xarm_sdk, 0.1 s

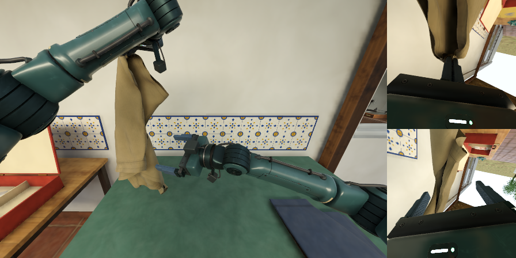R 490 78 1191, 44 88 -17, -84 35 -41, 110. L 586 208 1488, 66 71 -24, -73 68 0, 3. Base. Head 0 22. Camera 122 0 1419, 93 0 -38, 0 -100 0
right.set_servo_cartesian([490.0, 78.4, 1191.4, -112.2, 63.9, -46.7])
right.set_gripper_position(850)
left.set_servo_cartesian([585.9, 208.2, 1488.4, -179.8, 76.3, -132.7])
left.set_gripper_position(21)
base.move(0.0, 0.0, 0.0)
head.move(0.1, 22.1)

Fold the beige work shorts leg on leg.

right.set_servo_cartesian([481.2, 67.7, 1155.9, -152.1, 71.2, -87.5])
left.set_servo_cartesian([585.5, 207.9, 1489.1, -179.8, 76.5, -132.6])
left.set_gripper_position(0)
base.move(-0.2, -0.2, 0.0)
head.move(0.1, 22.3)
